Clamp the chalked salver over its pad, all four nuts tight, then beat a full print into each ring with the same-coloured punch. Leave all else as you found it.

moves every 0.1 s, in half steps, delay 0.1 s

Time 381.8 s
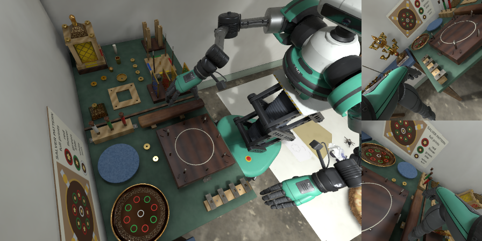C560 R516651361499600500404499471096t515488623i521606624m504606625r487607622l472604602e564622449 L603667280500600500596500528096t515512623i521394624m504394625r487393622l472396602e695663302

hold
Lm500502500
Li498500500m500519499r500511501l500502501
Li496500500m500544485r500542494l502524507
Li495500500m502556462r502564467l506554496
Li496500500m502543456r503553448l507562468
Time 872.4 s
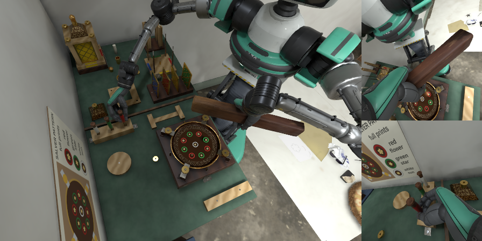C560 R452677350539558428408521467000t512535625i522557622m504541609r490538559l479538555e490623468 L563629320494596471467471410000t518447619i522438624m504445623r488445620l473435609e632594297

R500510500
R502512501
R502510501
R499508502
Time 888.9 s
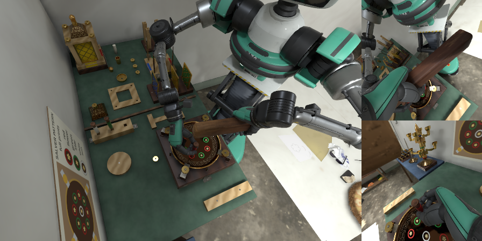C560 R529664314574563478458519411000t514537624i523559622m504539608r490538559l479538555e491629431 L566632317506596472508471405000t517447619i521438625m504445623r488445620l473435609e642595297

hold
hold
hold
L502642513
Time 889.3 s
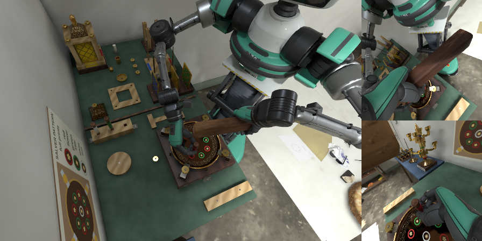C560 R529664314574563478458519411000t514538624i523559622m504539608r490538559l479538555e491629432 L566631316507596472508471405000t517447619i521438625m504445623r488445620l473435609e641595298

L505738523e522578503
L508582509e510524501
L495330484e488442498
L494294486e484432499
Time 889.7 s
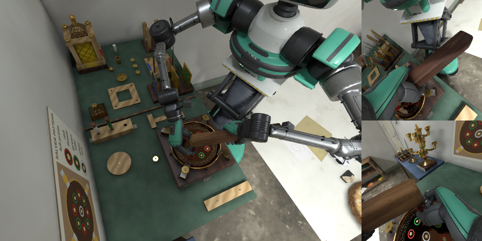C560 R529664314574563478458519411000t514538624i523559622m504539608r490538559l479538555e491629432 L567656319508596472508472404000t517447619i521438625m504445623r488445620l473436609e644604298

L500404500
hold
hold
hold
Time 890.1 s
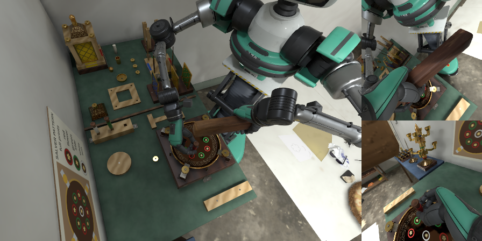C560 R529664315574563478458519411000t514538624i523559622m504539608r490538559l479538555e491629432 L566631317507596472508471405000t517447619i521438625m504445623r488445620l473435609e641595298

hold
L502640513
L505738523e522578503
L508582509e510524501
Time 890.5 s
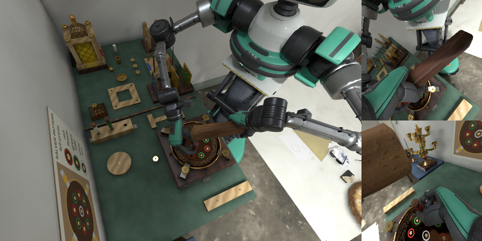C560 R529664315574563478458519411000t514538624i523559622m504539608r490538559l479538555e491629432 L566639317506596471509471405000t517447619i521438625m504445623r488445620l473435609e642598297

L495330484e488442498
L492294485e484430499
R501502504 L500406500e487470500
L502486501e498498499
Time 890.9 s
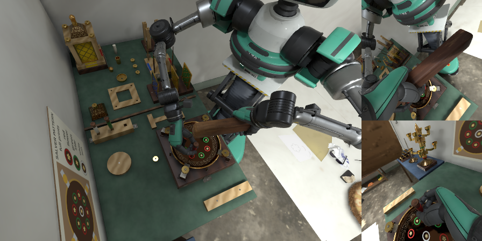C560 R529664315574563478458519411000t514538624i523559622m504539608r490538559l479538555e491628431 L566631317506596472508471405000t517447619i521438625m504445623r488445620l473435609e642595297

R501504498
hold
hold
hold
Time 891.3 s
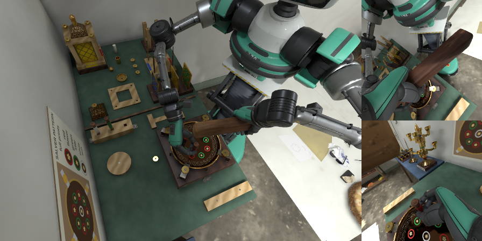C560 R529664314574563478458519411000t514538624i523559622m504539608r490538559l479538555e491629432 L566631316507596472508471405000t517447619i521438625m504445623r488445620l473435609e641595298

R499502502
hold
R500504500 L499498502
hold
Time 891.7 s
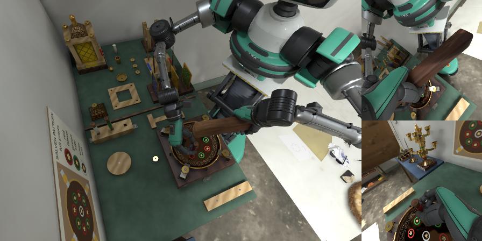C560 R529664314574563478458519411000t514538624i523559622m504539608r490538559l479538555e491629432 L566631317507596472508471405000t517447619i521438625m504445623r488445620l473435609e641595298

L499496502
hold
L500574506
L505714518e522570503
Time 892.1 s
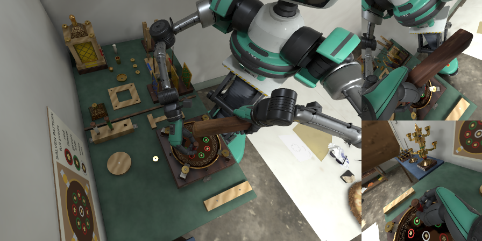C560 R529664314574563478458519411000t514538624i523559622m504539608r490538559l479538555e491629432 L566631317507596472508471405000t517447619i521438625m504445623r488445620l473435609e641595297

L507672517
L501432496
L493286483e486430498
R501502504 L498346493
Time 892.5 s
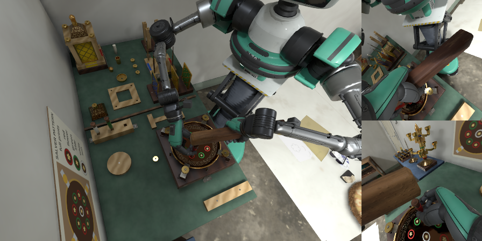C560 R529664314574563478458519411000t514537624i523559622m504539608r490538559l479538555e491629432 L567650318507596472508471405000t517447619i521438625m504445623r488445620l473435609e643602298

L502456501
hold
R501504498 L499498496
L500574506
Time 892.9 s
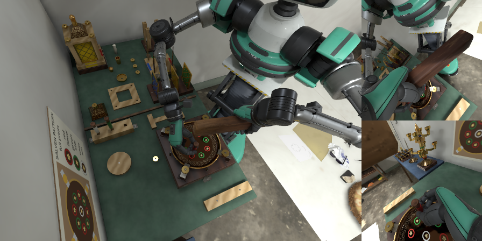C560 R529664314574563478458519411000t514538624i523559622m504539608r490538559l479538555e491629432 L566631317507596472508471405000t517447619i521438625m504445623r488445620l473435609e641595298

L504712520e520570502
L507670517
L502432494
L493286481e482428498
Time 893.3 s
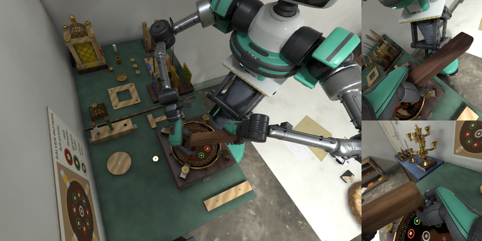C560 R529664314574563478458519411000t514538624i523559622m504539607r490538559l479538555e491629432 L567656319508596472508472404000t517447619i521438625m504445623r488445620l473435609e644604298

R501502504 L496346492
hold
hold
L501498498
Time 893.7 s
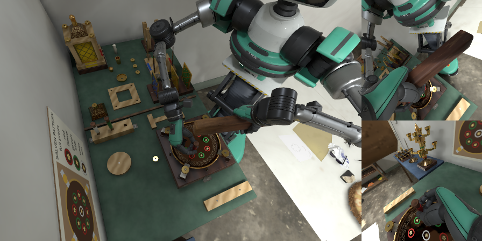C560 R529664315574563478458519411000t514538624i523559622m504539608r490538559l479538555e491629432 L566631317507596472508471405000t517447619i521438625m504445623r488445620l473435609e641595298

R499504502 L502574507
L504712520e520570502
R499502502 L507670517
L501432496
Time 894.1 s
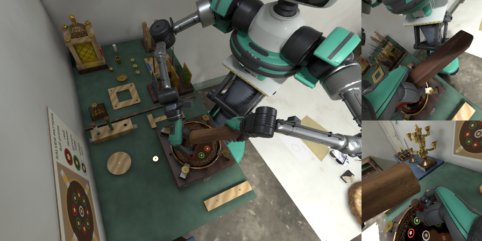C560 R529664315574563478458519411000t514538624i523559622m504539608r490538559l479538555e491629432 L566649318507596472509471405000t517447619i521438625m504445623r488445620l473435609e643601298

R500504500 L493286481e482430498
L496346492
R501502503
hold
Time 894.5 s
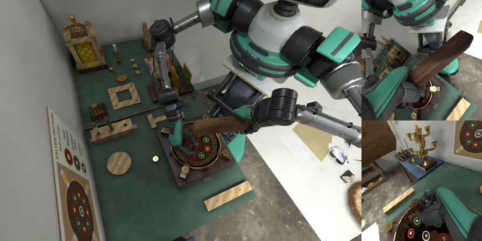C560 R529664315574563478458519411000t514538624i523559622m504539608r490538559l479538555e491629431 L566630317507596472508471405000t517447619i521438625m504445623r488445620l473435609e642595298

R501504498
L500496500
L501518504
L502640513
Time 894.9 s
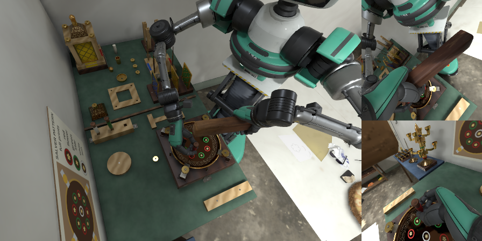C560 R529664314574563478458519411000t514538624i523559622m504539607r490538559l479538555e491629431 L566631317507596472508471405000t517447619i521438625m504445623r488445620l473435609e641595297

L508730521e522574503
L506566506e510518501
L497330484e488442498
L492292485e484430499
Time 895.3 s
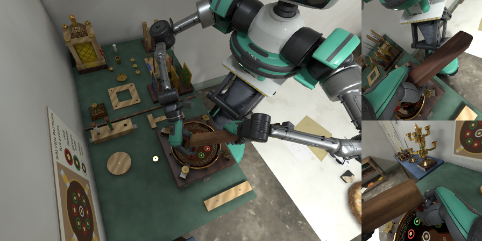C560 R529664314574563478458519411000t514538624i523559622m504539607r490538559l479538555e491629432 L567650318507596472508471405000t517447619i521438625m504445623r488445620l473435609e644604298

L498404499
R499502502
hold
R500504500 L501498498
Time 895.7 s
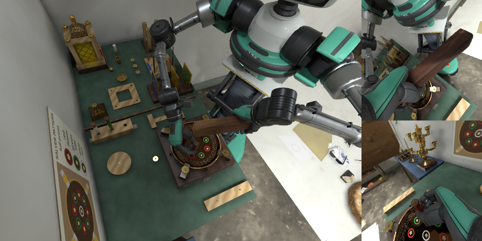C560 R529664315574563478458519411000t514538624i523559622m504539608r490538559l479538555e491629432 L566631317507596472508471405000t517447619i521438625m504445623r488445620l473435609e641595298

hold
hold
L500496500
R500502500
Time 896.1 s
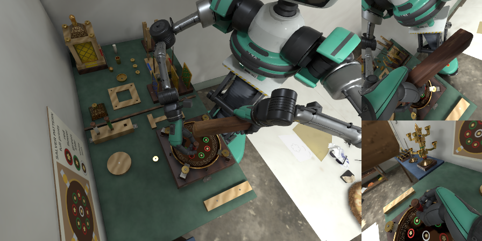C560 R529664315574563478458519411000t514538624i523559622m504539608r490538559l479538555e491629432 L566631317507596472508471405000t517447619i521438625m504445623r488445620l473435609e641595298

hold
R500504500
hold
L502574507
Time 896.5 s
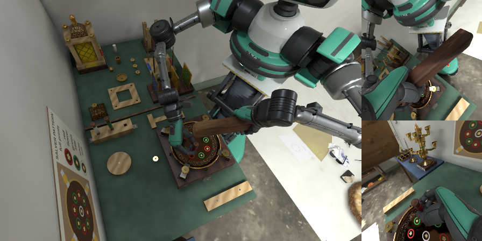C560 R529664314574563478458519411000t514538624i523559622m504539608r490538559l479538555e491629432 L566631317507596472508471405000t517447619i521438625m504445623r488445620l473435609e641595298

L504714520e520572502
L507672517
L502432494
L492286499e480430498
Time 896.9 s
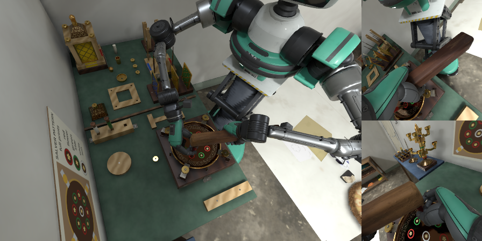C560 R529664314574563478458519411000t514538624i523559622m504539607r490538559l479538555e491629432 L567656319508596472508472404000t517447619i521438625m504445623r488445620l473435609e644604298

R501502504 L496346541e477446499
L501456557500502500500e485484500
L500496532e494496500
hold
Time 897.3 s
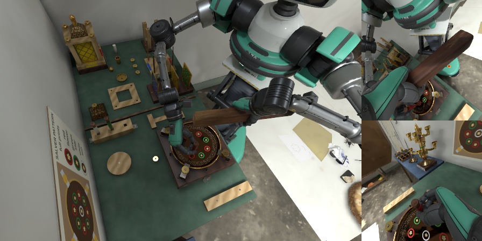C560 R529664315574563478458519411000t514538624i523559622m504539608r490538559l479538555e491629432 L566630325506596471508471405000t517447619i521438625m504445623r488445620l473435609e641595297

R500504500 L500498500
hold
R501500503
R499494502
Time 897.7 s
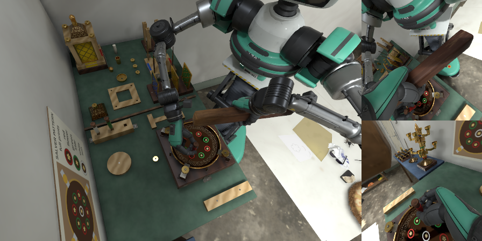C560 R529664314574563478458519411000t514538624i523559622m504539607r490538559l479538555e491629432 L566631325506596472508471405000t517447619i521438625m504445623r488445620l473435609e640595297

R500482500
R500468500
R502462501
R500470500
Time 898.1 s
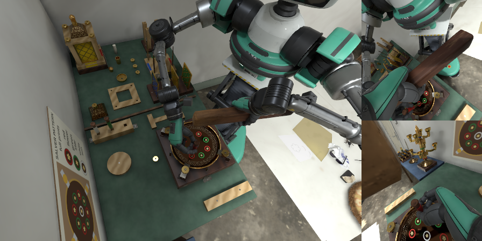C560 R529661314574563479458519411000t514538624i523559622m504539608r490538559l479538555e491628432 L566631325506596472508471405000t517447619i521438625m504445623r488445620l473435609e640595297

R500482500
R500492500
hold
hold
hold
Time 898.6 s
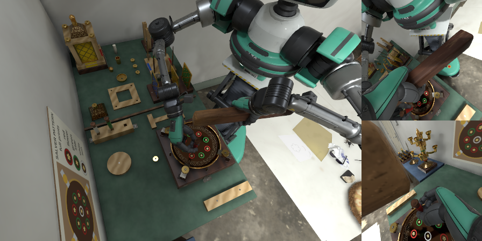C560 R529657314574563479458519411000t514538624i523559622m504539608r490538559l479538555e490626431 L566631325506596472508471405000t517447619i521438625m504445623r488445620l473435609e640595297

hold
hold
hold
R501500503
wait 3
R495494503500502500500
R487488508500504500500 L499496502500502500500
R472478514500508500500 L501496503500504500500
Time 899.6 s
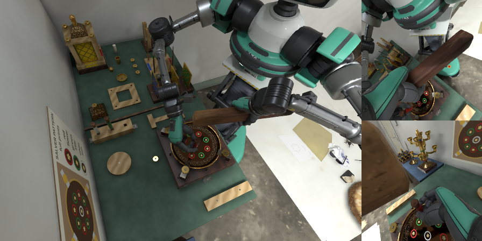C560 R528657315574563478457519412000t514538624i523559622m504539608r490538559l479538555e490626432 L566631325506596472508471405000t517447619i521438625m504445623r488445620l473435609e640595297

R460472521500512500500 L501496504
R449470528500516500500 L501496504502506501500
R442472532500518500500 L500496506502508501500
R435480534500520500500e489480549 L500496506500510500500
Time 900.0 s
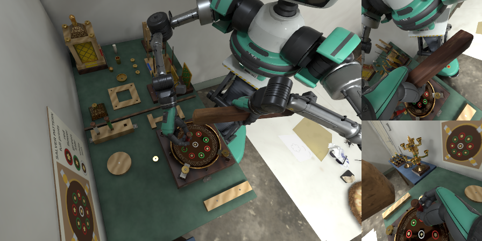C560 R519652319572563471449519416000t514538624i523559622m504539608r490538559l479538555e488624438 L566631325505596472504472404000t517447619i521438625m504445623r488445620l473435609e640595297

R434488536501520498500e491482548 L500496506500510500500
R434494536501520498500e494486546 L500494506500512500500
R434500536500520500500e496490545 L499494508500514500500
R432500535500522500500 L499494508500514500500
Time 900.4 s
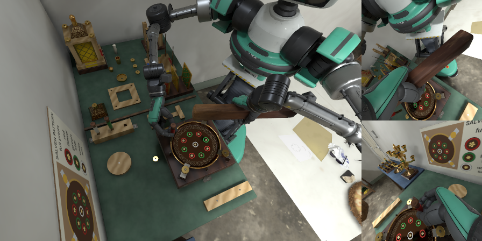C560 R506650325568563461438520424000t514538624i523559622m504539608r490538559l479538555e486621448 L566630326503596471496471404000t517447619i521438625m504445623r488445620l473435609e638595297

R434498536500522500500 L499496508500514500500
R434498536500520500500 L501496509500514500500
R434498536502520501500 L501496509500514500500
R432500535502522501500 L502496507500512500500
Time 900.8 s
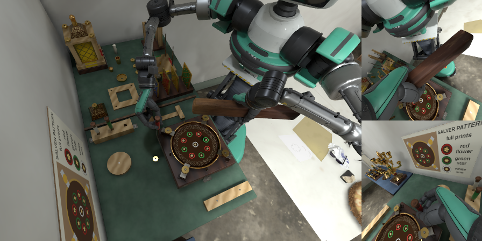C560 R491650332561563451427520434000t514538624i523559622m504539608r490538559l479538555e486619456 L566630328501596471486471405000t517447619i521438625m504445623r488445620l473435609e636595297

R433500533500522500500 L500496506500512500500
R435500534500520500500 L500496506500510500500
R434498536500520500500 L500494506500508500500
R434498536500522500500 L501496504502506501500
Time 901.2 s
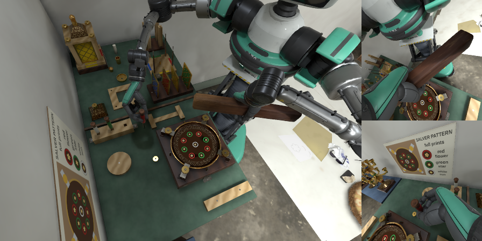C560 R477650338553563443418520446000t514538624i523559622m504539608r490538559l479538555e487617463 L566630329499596470479471407000t517447619i521438625m504445623r488445620l473435609e634595297

R435502534500522500500e503486522 L501496503502504501500
R437512533500520500500 L501496503500504500500
R440522531502518501500
R449540530502518501500 L501498503500502500500
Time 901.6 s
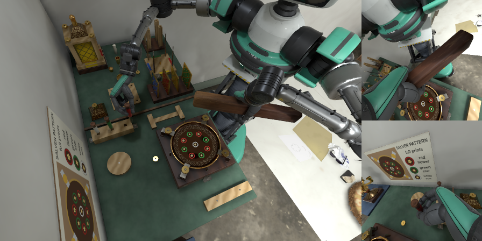C560 R465651344545563437412520457000t514538624i523559622m504539608r490538559l479538555e487615468 L566630329498596471476471407000t517447619i521438625m504445623r488445620l473435609e634595297

R457550524500516500500
R467556519500512500500
R475552513500508500500
R487538508
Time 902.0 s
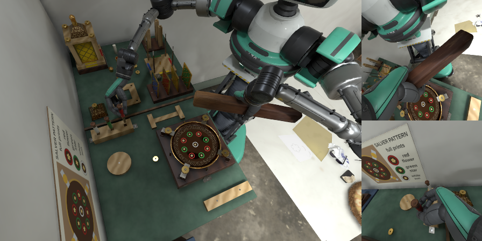C560 R455660348539563432408521467000t514538624i523559622m504539608r490538559l479538555e488617470 L566630329498596471475471408000t517447619i521438625m504445623r488445620l473435609e634595297

R497522503
R499510502
hold
hold
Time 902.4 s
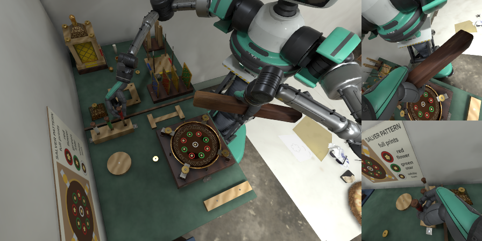C560 R453666349538563432407521468000t514538624i523559622m504539608r490538559l479538555e489619469 L566630329498596471475471408000t517447619i521438625m504445623r488445620l473435609e634595297

hold
R503500499
R504504499
R504508499
R502508501
R500506500
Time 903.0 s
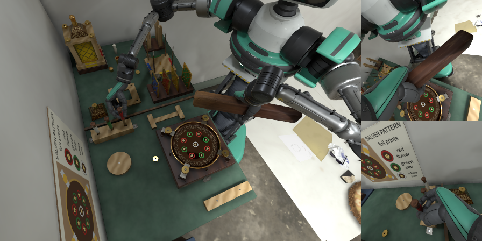C560 R454667349538563432407521468000t514538624i523559622m504539608r490538559l479538555e489619469 L566630329498596471475471408000t517447619i521438625m504445623r488445620l473435609e634595297

R502506501
R502504501
R501504503
R499504502
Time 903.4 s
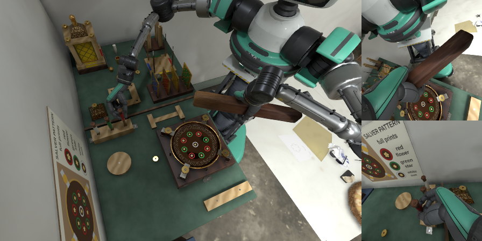C560 R454669349538563432408521468000t514538624i523559622m504539608r490538559l479538555e489620469 L566630329498596471475471408000t517447619i521438625m504445623r488445620l473435609e634595297

R499506502
R500506500
R500508500
R502510501
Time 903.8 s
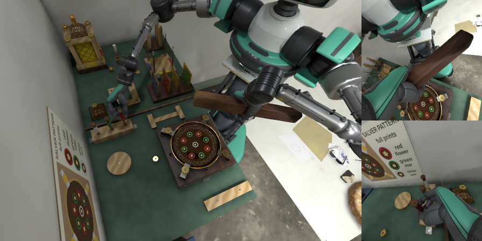C560 R454670349538563432407521468000t514538624i523559622m504539608r490538559l479538555e489620468 L566630329498596471475471408000t517447619i521438625m504445623r488445620l473435609e634595297

R502510501
R502510501
R500510500
R500510500
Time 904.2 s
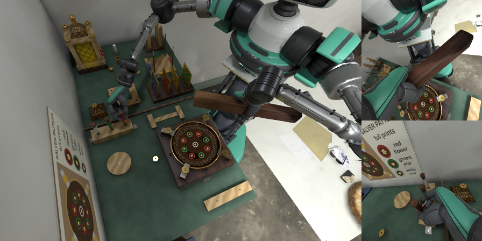C560 R454673349538563432407521468000t514538624i523559622m504539608r490538559l479538555e489621468 L566630329498596471475471408000t517447619i521438625m504445623r488445620l473435609e634595297

R500510500
R501510503
R501512503
R501512503
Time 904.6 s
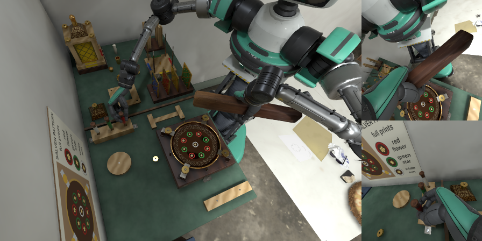C560 R454675349538563432408521468000t514538624i523559622m504539608r490538559l479538555e489622467 L566630329498596471475471408000t517447619i521438625m504445623r488445620l473435609e634595297

hold
R500502500
R500498500
hold
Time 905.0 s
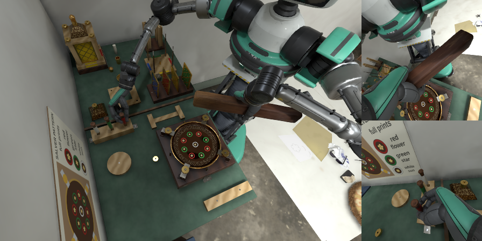C560 R454677349538563432407521468000t514538624i523559622m504539608r490538559l479538555e489623467 L566630329498596471475471408000t517447619i521438625m504445623r488445620l473435609e634595297

Rt499508497i499496498m501501503
Rt499487500i500506500m501502505
Rt500488500i498506500m501503505
Rt498487500i498506499m499505506
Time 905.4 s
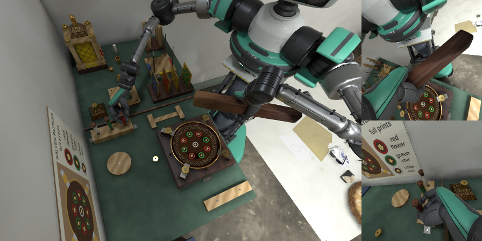C560 R454677349537563432407521468000t516535624i523562622m506538609r490538559l479538555e489623467 L566630329498596471475471408000t517447619i521438625m504445623r488445620l473435609e634595297

Rt497489499i498506499m499502501
Rt498495500i500506499m500500498
Ri502507500m500498496
Ri502508500
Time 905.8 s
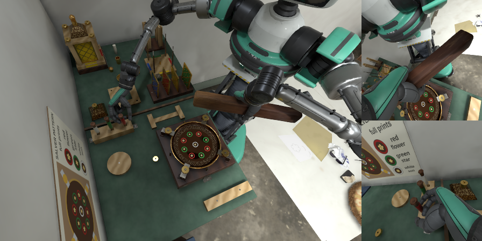C560 R454677349538563432407521468019t513522624i521569621m505541611r490538559l479538555e489623467 L566630329498596471475471408000t517447619i521438625m504445623r488445620l473435609e634595297

Rt500501500i501506502m500499499
Ri499500502
hold
Ri499498501
